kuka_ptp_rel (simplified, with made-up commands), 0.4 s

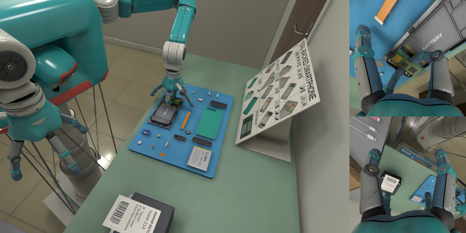R joints 88 54 -62 121 103 -97 -3, 356 -150 223, 0 0 -100, 0 100 0, 126, tips 0 -73 123, 72 0 123, 0 72 123, -72 0 123. L joints 65 81 -84 132 -104 69 -6, 326 320 34, 1 0 -100, 28 -96 0, 25, tips 0 19 112, 87 0 116, 0 -19 111, -87 0 115. Torso joints 465. Camera 692 -221 592, -38 60 -70, 81 59 6

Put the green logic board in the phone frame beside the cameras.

L: PTP_REL {A1 -0.11, A2 -0.44, A3 -0.05, A4 -0.13, A5 -0.27, A6 0.04, A7 0.07}
L: GRIP(10.0)
